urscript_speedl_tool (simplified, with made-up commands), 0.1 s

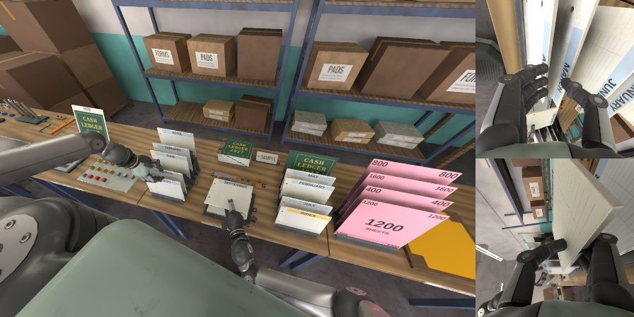R -36 690 346, -23 19 96, 4 98 -19, 0, tips 0 10 133, 23 27 147, 0 27 147, -23 27 147. L -383 627 458, 24 93 29, 15 -33 93, 20, tips 0 20 145, 23 -19 146, 0 -18 147, -23 -17 146. Base. Camera 820, 0 75 66, 100 0 0

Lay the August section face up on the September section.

right: speedl(in_tool([0.000, 0.000, 0.000, 0.00, 0.00, 0.00]), a=5)
right: rq_move(255)
right: set_thumb([0.000, 0.000, 0.000])
right: set_index([0.000, 0.000, 0.000])
right: set_middle([0.000, 0.000, 0.000])
right: set_ring([0.000, 0.000, 0.000])
left: speedl(in_tool([0.000, 0.000, 0.000, 0.00, 0.00, 0.00]), a=5)
left: rq_move(215)
left: set_thumb([0.000, 0.000, 0.000])
left: set_index([0.000, 0.000, 0.000])
left: set_middle([0.000, 0.000, 0.000])
left: set_ring([0.000, 0.000, 0.000])
set_base([0.000, 0.000, 0.00])
